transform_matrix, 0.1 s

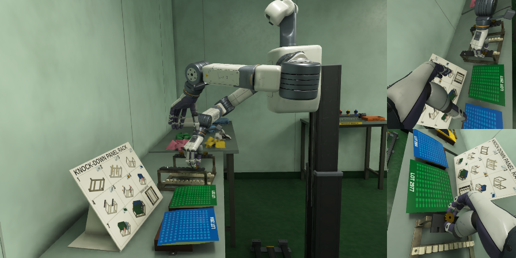R 479 38 953, -1 -1 -100, 52 85 -1, 19, tips 14 31 124, 24 65 125, 6 64 125, -10 41 57, -22 41 51. L 477 294 1174, 0 -1 -100, -64 77 0, 96, tips 15 12 123, 21 -106 124, 4 -106 125, -13 -107 122, -28 -104 102. Base. Camera 357 1312 1336, 10 -98 -16, -99 -9 -5
right matrix: -0.854 0.519 -0.011 0.479 0.519 0.854 -0.007 0.038 0.006 -0.012 -1.000 0.953; gripper: 0.019; thumb: 0.014 0.031 0.124; index: 0.024 0.065 0.125; middle: 0.006 0.064 0.125; ring: -0.010 0.041 0.057; little: -0.022 0.041 0.051
left matrix: -0.768 -0.640 0.001 0.477 -0.640 0.768 -0.005 0.294 0.003 -0.005 -1.000 1.174; gripper: 0.096; thumb: 0.015 0.012 0.123; index: 0.021 -0.106 0.124; middle: 0.004 -0.106 0.125; ring: -0.013 -0.107 0.122; little: -0.028 -0.104 0.102
base: 0.000 0.000 0.000

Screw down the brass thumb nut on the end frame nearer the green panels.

right matrix: -0.533 0.846 -0.005 0.481 0.846 0.533 0.002 0.038 0.005 -0.003 -1.000 0.953; gripper: 0.003; thumb: 0.018 0.059 0.112; index: 0.022 0.051 0.120; middle: 0.006 0.051 0.119; ring: -0.010 0.043 0.056; little: -0.022 0.042 0.051
left matrix: -0.768 -0.640 0.001 0.477 -0.640 0.768 -0.005 0.294 0.002 -0.005 -1.000 1.174
